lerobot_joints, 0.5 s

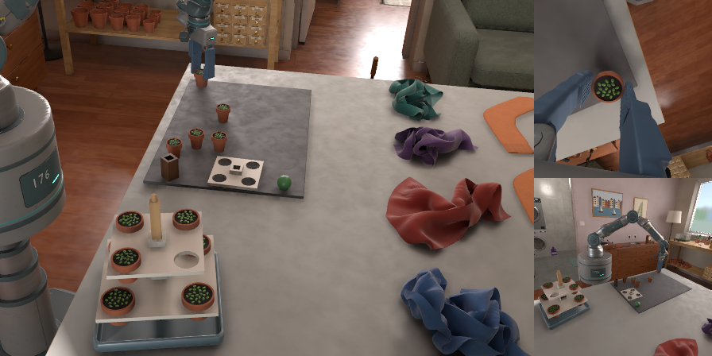R joints -63 52 79 5 49 -1, 316 589 902, -6 2 -100, -87 49 6, 46. Torso joints 225. Base. Camera 960 -966 1679, -21 79 -57, 96 29 5
{"j1.pos": -62.8, "j2.pos": 52.1, "j3.pos": 79.0, "j4.pos": 4.7, "j5.pos": 49.3, "j6.pos": -0.6, "grip.pos": 51, "t1.pos": 224.7, "forward.pos": 0.0, "left.pos": 0.0, "turn_left.pos": 0.0}

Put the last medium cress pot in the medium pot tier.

{"j1.pos": -57.2, "j2.pos": 42.7, "j3.pos": 90.9, "j4.pos": 4.8, "j5.pos": 47.0, "j6.pos": -3.6, "grip.pos": 39, "t1.pos": 224.8, "forward.pos": 0.0, "left.pos": 0.0, "turn_left.pos": 0.0}
